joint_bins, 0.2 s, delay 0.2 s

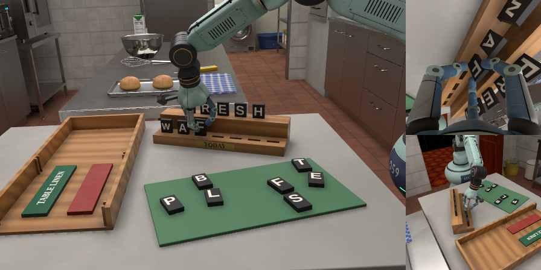R joints 16 55 63 -22 61 106, 585 -263 74, -12 -32 -94, -33 -88 35, 33, tips 0 -21 145, 24 11 146, -24 11 146. Torso joints 311. Base. Camera 596 841 481, -2 -93 -37, -100 4 -4

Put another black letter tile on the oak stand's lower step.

128 129 128 129 128 127 33 128 128 128 128 128 128 128 128 128 128 128 128 128
